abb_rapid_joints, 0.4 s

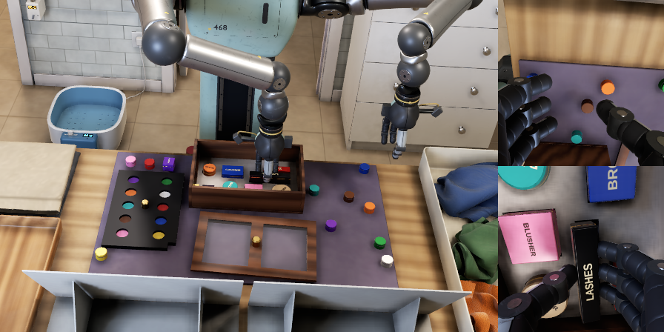R joints 98 -4 -110 102 -68 4 17, 384 85 56, -1 0 -100, -100 3 1, 17, tips 0 -11 146, 23 23 147, 0 23 147, -23 23 148. L joints 140 73 -136 122 -85 12 -47, 405 406 183, -1 0 -100, 100 -3 -1, 43, tips 0 24 145, 23 -35 147, 0 -36 146, -23 -30 146. Torso joints 717. Base. Camera 1822 -46 1314, -76 4 -65, 1 100 6
T_ROB_R: MoveAbsJ [97.6,-4.0,-109.5,102.1,-68.4,3.6,16.9], vmax, fine, tool0;
T_ROB_R: g_MoveTo 16.6;
T_ROB_R: Set_thumb [0.0,-11.2,145.8];
T_ROB_R: Set_index [23.0,22.7,147.3];
T_ROB_R: Set_middle [0.0,23.1,146.8];
T_ROB_R: Set_ring [-23.0,23.0,147.6];
T_ROB_L: MoveAbsJ [140.1,72.6,-136.5,122.4,-85.0,12.2,-47.3], vmax, fine, tool0;
T_ROB_L: g_MoveTo 42.5;
T_ROB_L: Set_thumb [0.0,24.0,145.0];
T_ROB_L: Set_index [23.0,-35.4,146.8];
T_ROB_L: Set_middle [0.0,-36.2,146.3];
T_ROB_L: Set_ring [-23.0,-30.0,146.3];
Set_torso [717.3];
Set_base [0.0,0.0,0.0];

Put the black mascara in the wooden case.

T_ROB_R: MoveAbsJ [97.6,-3.9,-109.3,102.8,-68.5,3.5,17.5], vmax, fine, tool0;
T_ROB_R: g_MoveTo 1.7;
T_ROB_R: Set_thumb [0.0,0.9,140.2];
T_ROB_R: Set_index [23.0,14.6,145.1];
T_ROB_R: Set_middle [0.0,16.1,145.0];
T_ROB_R: Set_ring [-23.0,15.6,145.9];
T_ROB_L: g_MoveTo 42.7;
T_ROB_L: Set_thumb [0.0,23.7,144.7];
T_ROB_L: Set_index [23.0,-35.4,146.9];
T_ROB_L: Set_middle [0.0,-36.1,146.2];
T_ROB_L: Set_ring [-23.0,-30.4,146.1];
Set_base [0.1,-0.1,0.0];
